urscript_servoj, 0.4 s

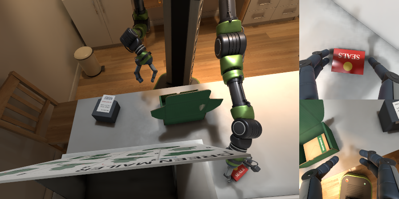R joints -17 -6 124 44 -80 94, 489 -11 143, 51 22 -83, 18 -97 -15, 50, tips 0 -34 145, 12 33 146, -12 33 146. L joints 24 46 31 29 -40 102, 749 529 19, 17 37 -91, 88 -48 -3, 95, tips 0 56 145, 12 -55 146, -12 -56 146. Torso joints 666. Base. Camera 972 310 806, -46 -32 -83, -40 91 -12
servoj([-0.2906, -0.0980, 2.1596, 0.7643, -1.3936, 1.6382]) # right
rq_move(154) # right
set_thumb([0.000, -0.034, 0.145]) # right
set_index([0.012, 0.033, 0.146]) # right
set_middle([-0.012, 0.033, 0.146]) # right
servoj([0.4274, 0.8104, 0.5402, 0.4977, -0.6985, 1.7764]) # left
rq_move(63) # left
set_thumb([0.000, 0.056, 0.145]) # left
set_index([0.012, -0.055, 0.146]) # left
set_middle([-0.012, -0.056, 0.146]) # left
set_torso([0.666])
set_base([0.000, 0.000, 0.0000])

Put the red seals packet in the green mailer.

servoj([-0.2939, -0.0946, 2.1578, 0.7616, -1.3936, 1.6417]) # right
rq_move(153) # right
servoj([0.4332, 0.8035, 0.5338, 0.5337, -0.6858, 1.7460]) # left
rq_move(100) # left
set_thumb([0.000, 0.045, 0.145]) # left
set_index([0.012, -0.044, 0.146]) # left
set_middle([-0.012, -0.045, 0.146]) # left
set_base([0.000, 0.000, 0.0002])
